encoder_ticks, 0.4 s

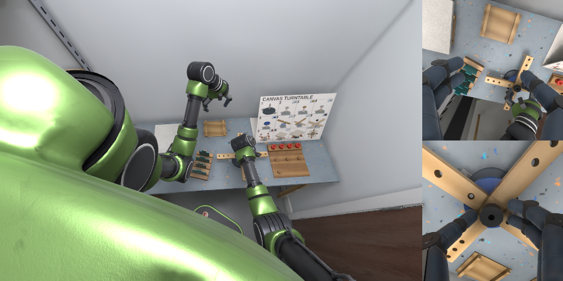R joints -42 15 70 -35 -64 -117, 499 83 93, -2 -1 -100, -98 19 1, 39, tips 0 -29 145, 12 27 147, -12 27 146. L joints 14 12 117 31 -101 132, 537 292 335, 5 9 -100, 71 -71 -2, 74, tips 0 46 145, 12 -45 147, -12 -45 147. Torso joints 843. Base. Camera 88 36 979, 39 25 -89, 53 -85 0
1568,2221,2849,1654,1315,713,39,0,-29,145,12,27,147,-12,27,146,2211,2183,3377,2396,901,3548,74,0,46,145,12,-45,147,-12,-45,147,843,0,0,2048

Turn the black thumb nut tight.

1595,2182,2899,1788,1455,418,39,0,-28,145,12,26,146,-12,27,146,2212,2184,3376,2396,902,3547,74,0,46,146,12,-45,147,-12,-45,147,843,0,0,2048
